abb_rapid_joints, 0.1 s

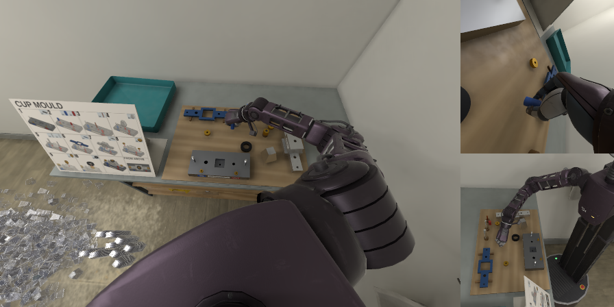R joints 23 54 -38 98 57 -43 -34, 504 -255 50, 30 -21 -93, 58 81 0, 6, tips 15 26 105, 13 53 106, 5 37 57, -8 35 50, -18 34 46. Torso joints 780. Base. Head -28 62. Camera 108 -33 622, 41 -22 -88, -47 -88 0
MoveAbsJ [22.5,54.3,-38.2,97.6,57.0,-42.7,-34.3], vmax, fine, tool0;
g_MoveTo 6.1;
Set_thumb [14.7,25.9,104.9];
Set_index [13.0,52.6,105.6];
Set_middle [5.5,36.6,56.9];
Set_ring [-8.1,34.6,50.4];
Set_little [-18.2,33.8,45.6];
Set_torso [780.5];
Set_base [0.0,0.0,0.0];
Set_head [-27.9,62.0];

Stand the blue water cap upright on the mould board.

MoveAbsJ [19.8,53.7,-38.3,99.8,47.8,-37.6,-35.5], vmax, fine, tool0;
g_MoveTo 0.0;
Set_thumb [15.1,30.8,103.8];
Set_index [14.2,47.6,104.1];
Set_middle [5.4,36.7,56.3];
Set_ring [-8.2,34.6,50.2];
Set_little [-18.0,33.8,45.6];
Set_base [0.0,-0.1,0.0];
